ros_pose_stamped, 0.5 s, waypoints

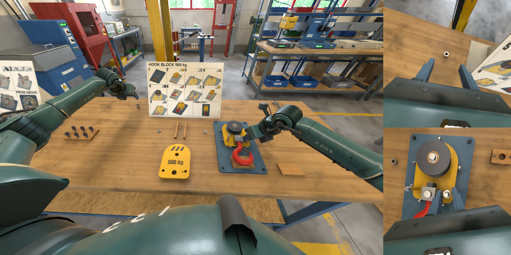R 549 -129 913, 38 24 -89, 53 -85 0, 23. L 635 505 977, 60 20 -77, 29 -96 -3, 60. Base. Head 14 43. Camera 109 21 1338, 71 18 -68, 25 -97 0
right_pose: {position: {x: 0.5489, y: -0.1287, z: 0.9131}, orientation: {x: -0.935, y: -0.268, z: -0.222, w: 0.065}}
right_gripper: {position: 0.0231}
left_pose: {position: {x: 0.6347, y: 0.5051, z: 0.9771}, orientation: {x: -0.932, y: -0.134, z: -0.331, w: 0.061}}
left_gripper: {position: 0.0601}
base: {forward: 0.0000, left: 0.0000, turn_left: 0.000}
head: {pan: 0.253, tilt: 0.752}

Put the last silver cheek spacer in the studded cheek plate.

right_pose: {position: {x: 0.5485, y: -0.1289, z: 0.9304}, orientation: {x: -0.935, y: -0.268, z: -0.222, w: 0.065}}
right_gripper: {position: 0.0259}
left_pose: {position: {x: 0.6500, y: 0.5102, z: 0.9760}, orientation: {x: -0.931, y: -0.136, z: -0.333, w: 0.062}}
base: {forward: 0.0001, left: 0.0000, turn_left: 0.000}
